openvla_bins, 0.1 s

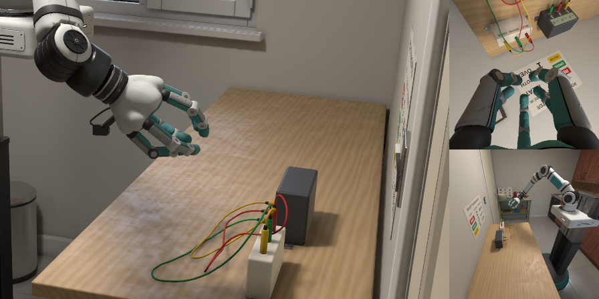R -57 -19 1243, 76 51 41, 59 -80 -8, 32, tips 0 -19 144, 26 -8 147, 15 21 147, -15 21 147, -26 -9 147. Camera 658, 6 -95 -31

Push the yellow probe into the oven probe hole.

124 123 126 128 128 128 93 128 124 128 131 127 128 129 130 128 127 131 128 125 128 129
